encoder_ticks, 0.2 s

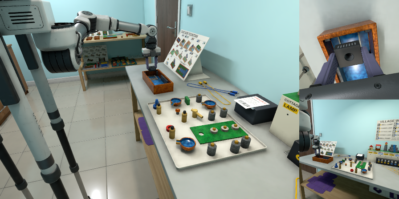R joints -76 105 106 81 72 77 -86, 713 358 892, 0 0 -100, 100 -8 0, 45. Torso joints 625. Base. Camera 315 -689 1262, 29 83 -48, 93 -35 -4
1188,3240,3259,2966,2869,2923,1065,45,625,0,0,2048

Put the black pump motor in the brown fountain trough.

1189,3237,3261,2966,2871,2921,1067,33,625,0,0,2048
